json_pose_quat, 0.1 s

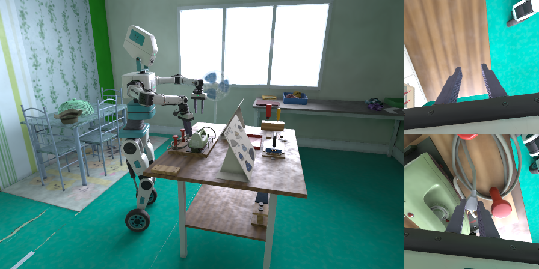R 426 -266 96, 17 12 -98, -63 77 -1, 26. L 500 191 147, -1 1 -100, -96 29 1, 46. Base. Camera 490 -2004 679, 2 95 -32, 100 -2 0
{"right": {"position": [0.426, -0.266, 0.096], "rotation": [0.100, -0.334, 0.937, 0.030], "gripper": 0.026}, "left": {"position": [0.500, 0.191, 0.147], "rotation": [0.001, 0.594, -0.804, -0.005], "gripper": 0.046}, "base": [0.000, 0.000, 0.000]}

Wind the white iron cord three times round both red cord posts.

{"right": {"position": [0.433, -0.236, 0.096], "rotation": [0.107, -0.366, 0.923, 0.043], "gripper": 0.000}, "left": {"rotation": [0.002, 0.594, -0.804, -0.005]}}
